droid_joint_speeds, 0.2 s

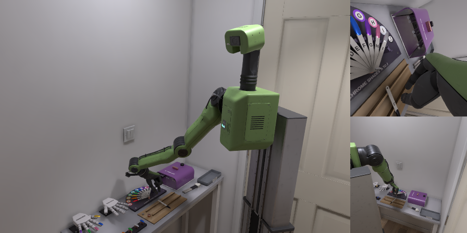R joints 25 21 41 -109 104, 345 -384 83, -36 39 -85, -67 -74 -6, 2, tips 15 35 124, 16 60 125, 6 44 73, -10 40 65. Torso joints 919. Base. Camera 563 943 902, -22 -94 -26, -98 22 3

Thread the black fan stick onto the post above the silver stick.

[0.04, -0.20, -0.39, -0.04, 1.06, 0.97, 0.000, 0.000, 0.000, 0.000, 0.000, 0.000, 0.000, 0.000, 0.000, 0.000, 0.000, 0.000, 0.000, 0.000, 0.000, 0.00]
